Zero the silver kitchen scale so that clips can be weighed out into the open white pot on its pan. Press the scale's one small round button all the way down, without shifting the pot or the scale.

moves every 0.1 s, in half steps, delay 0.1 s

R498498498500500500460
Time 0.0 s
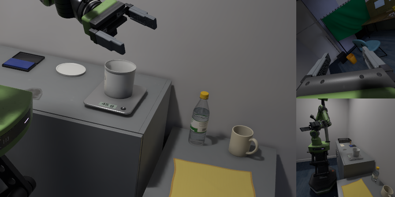C528 R503594503576507435437537431094e419550550

R499504510500496502460
R502512529497490506460
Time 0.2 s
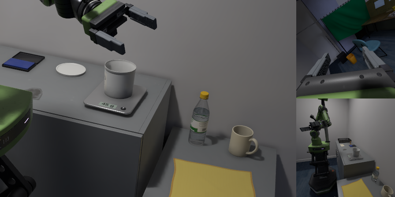C528 R503594503576507435437537431094e419550550

R503524553496482512460
R503534569494476515460
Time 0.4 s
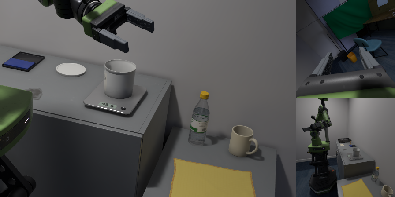C528 R504596507578509439440534428070e419550551

R502544581493472519460
R501550585493470521460
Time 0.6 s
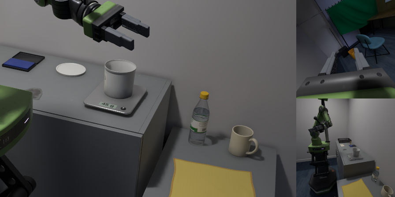C528 R504600515583512446445529422041e418550552

R499556585493470521466
R495560584493468521500
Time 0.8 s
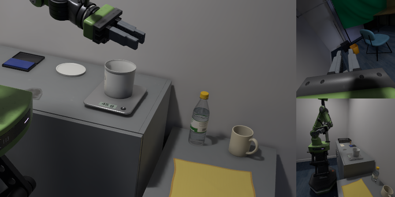C528 R504606524587518455451523416012e417551553

R493562584493468521500
R493562582493468521500
